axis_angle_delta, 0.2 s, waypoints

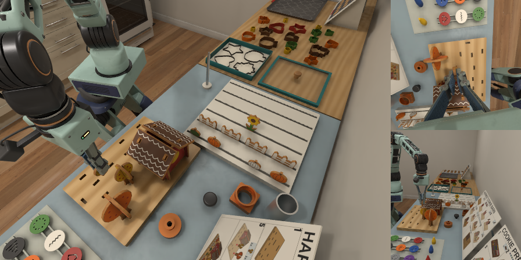R 243 -462 185, 1 0 -100, -97 23 -1, 7. Base. Camera 512 -628 609, -12 60 -79, 98 21 0

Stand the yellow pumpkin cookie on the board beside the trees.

position: -2.0 -1.2 -2.6; rotation: -0.09 0.02 -1.00 5.2
base: 0.0 0.0 0.0
